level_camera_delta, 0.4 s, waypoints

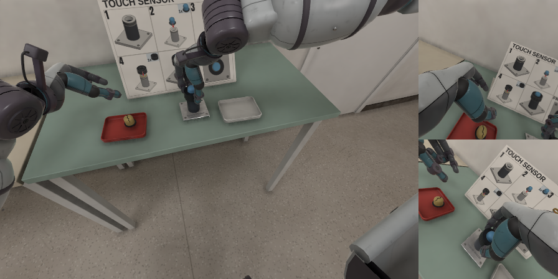R -56 359 462, -1 100 0, -57 0 82, 44, tips 21 23 153, 31 88 155, 5 88 155. L -287 314 426, 53 64 56, 71 2 -70, 33, tips 21 -21 153, 22 -95 155, 8 -55 92. Base. Camera 437, 0 79 61, 100 0 0

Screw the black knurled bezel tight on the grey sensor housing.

R500500504501561500486t500527494i498483496m500491497 L499500500500500501499t500500500i500500500m500500500 B500500500
